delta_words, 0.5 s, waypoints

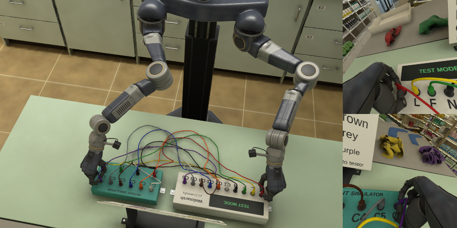R -276 1364 706, 20 97 -14, -58 0 -82, 0, tips 16 36 106, 21 57 108, 7 44 65, -10 41 58, -21 40 52. L 367 1351 639, -23 97 -6, -26 0 97, 0, tips 18 -36 106, 19 -58 108, 7 -44 65, -9 -41 57, -21 -40 53. Base. Camera 1427, 1 80 61, 100 -1 0

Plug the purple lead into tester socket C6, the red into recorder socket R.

R down 11 away 2 tipaway 0t504519488i502480486m500501498r499501499l500501499 L down 10 away 2 tipaway 0t501487493i503514492m500499498r499497498l500498498 B500500500
